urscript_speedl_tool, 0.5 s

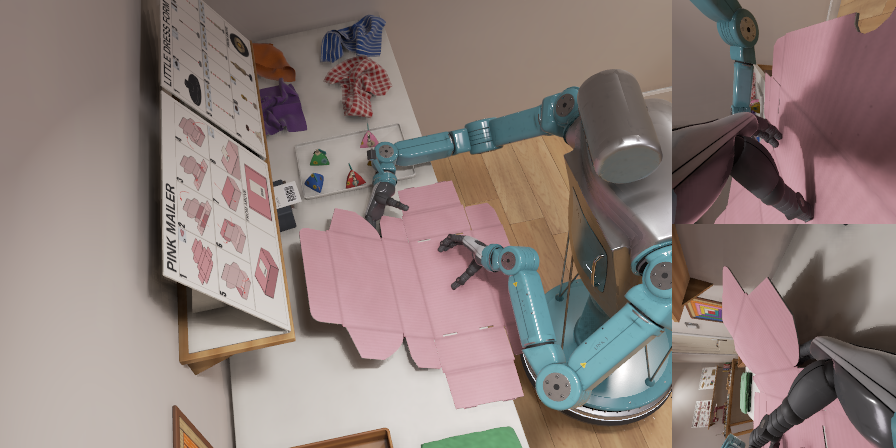R -27 1351 965, 42 -23 -88, -64 61 -47, 96, tips 15 -12 123, 21 109 123, 4 107 125. L 115 1420 876, -68 73 -8, 16 3 -99, 94, tips 11 7 124, 19 -104 121, 4 -99 125. Base. Camera 2213, -10 80 59, 99 12 0

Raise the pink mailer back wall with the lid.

speedl(in_tool([-0.011, -0.016, 0.002, 0.09, -0.12, -0.12]), a=5) # right
rq_move(21) # right
set_thumb([0.000, 0.000, 0.000]) # right
set_index([-0.001, -0.018, 0.004]) # right
set_middle([0.000, 0.000, 0.000]) # right
speedl(in_tool([0.000, 0.000, 0.000, 0.00, 0.00, 0.00]), a=5) # left
rq_move(46) # left
set_thumb([0.006, -0.002, 0.001]) # left
set_index([0.005, 0.010, 0.005]) # left
set_middle([0.000, 0.000, 0.000]) # left
set_base([0.000, 0.000, 0.000])
